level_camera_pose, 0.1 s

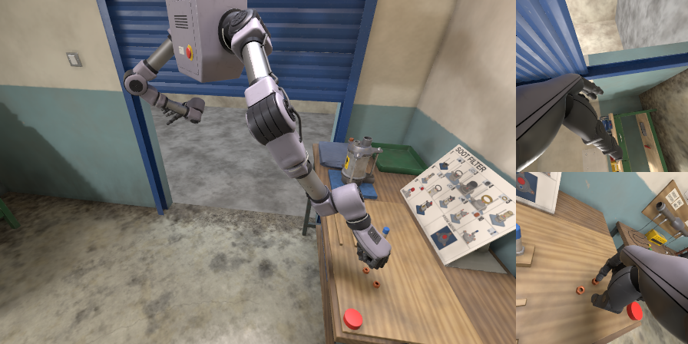R 344 611 454, -1 100 1, 74 1 -67, 14, tips 15 26 124, 22 67 126, 5 44 74, -11 40 66, -27 38 59. L -516 489 1311, -83 49 -25, 37 16 -92, 96, tips 15 12 123, 26 -105 124, 5 -106 125, -16 -106 122, -40 -102 103. Base. Camera 1543, 1 54 84, 100 -1 0
R586653363499600501574501433014t500500500i500500500m500500500r500500500l500500500 L371622578417549475537516408096t500500500i500500500m500500500r500500500l500500500 B500500500

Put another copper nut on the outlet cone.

R586658361500600500574500432014i499499499m500500499
